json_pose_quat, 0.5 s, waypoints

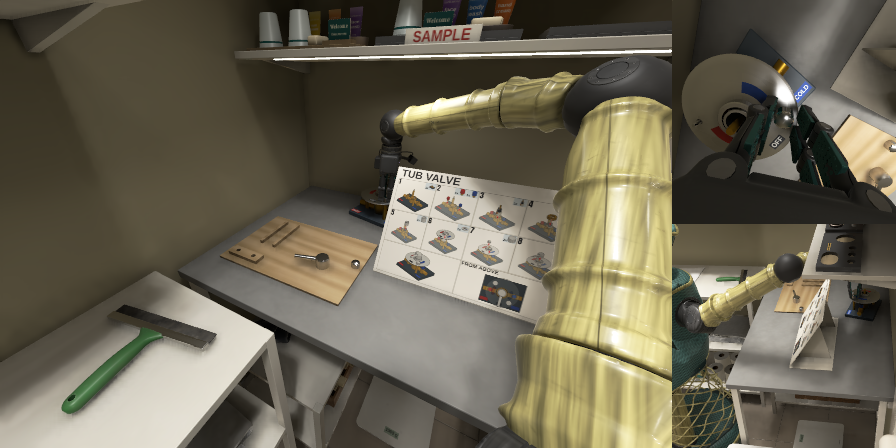R 749 -616 120, 0 0 -100, -66 75 0, 29. Base. Head -30 31. Camera 128 -47 495, 74 -43 -52, -51 -86 0
{"arm": {"position": [0.749, -0.616, 0.120], "rotation": [0.001, -0.351, 0.936, -0.002], "gripper": 0.029}, "base": [0.000, 0.000, 0.000], "head": [-0.530, 0.541]}

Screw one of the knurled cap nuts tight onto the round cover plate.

{"arm": {"position": [0.749, -0.616, 0.123], "rotation": [0.001, -0.394, 0.919, -0.001], "gripper": 0.028}}
